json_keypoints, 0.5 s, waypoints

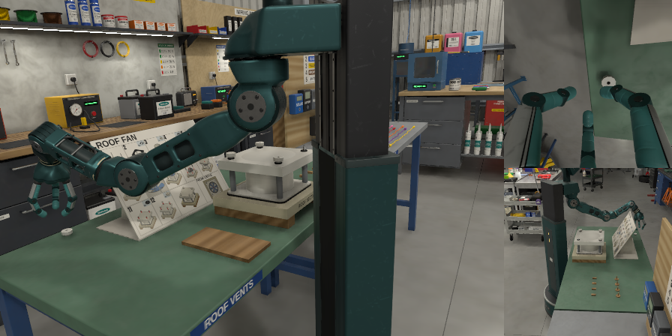R 642 -302 875, 16 -8 -98, -23 97 -11, 43, tips 0 -30 152, 26 15 153, -26 15 153. Base. Camera 190 777 1233, -11 -96 -26, -99 13 -6
{"arm": {"points": [623.1, -292.5, 993.3, 649.5, -332.5, 878.8, 634.8, -271.1, 871.6], "thumb": [0.0, -29.8, 152.1], "index": [26.2, 15.1, 152.5], "middle": [-26.1, 15.1, 152.6]}, "base": [0.0, 0.0, 0.000]}

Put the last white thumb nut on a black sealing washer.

{"arm": {"points": [611.8, -285.8, 985.5, 619.7, -316.4, 865.4, 604.5, -254.8, 865.5], "thumb": [0.0, -29.9, 152.1], "index": [25.6, 14.7, 152.4], "middle": [-26.4, 14.7, 152.5]}, "base": [0.2, 0.0, 0.000]}
